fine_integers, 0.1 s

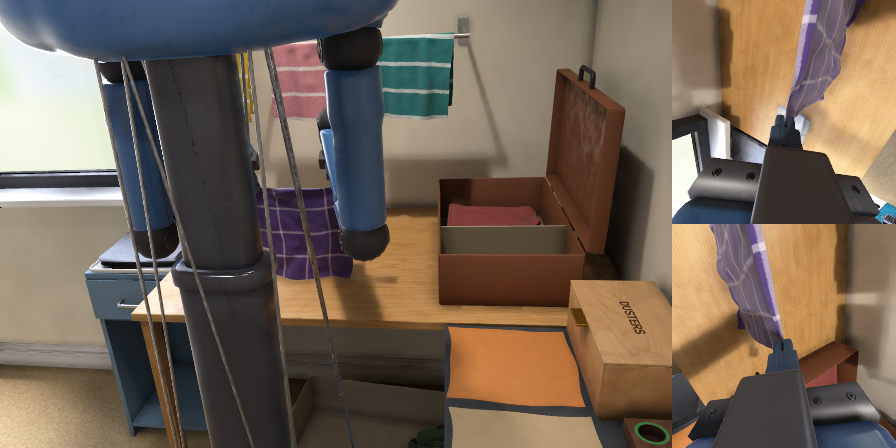R 421 -113 1031, 50 7 -86, 87 0 50, 2. L 419 123 1031, 49 -6 -87, -87 -1 -49, 2. Base. Camera -981 -388 1516, 90 19 -38, 17 -98 -8
42070,-11339,103147,19284,19756,5940,190,41868,12256,103141,-19454,19684,-5772,203,0,0,0

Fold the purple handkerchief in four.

43382,-11384,101498,19353,19835,5787,60,43171,12324,101487,-19545,19743,-5727,24,6,8,1
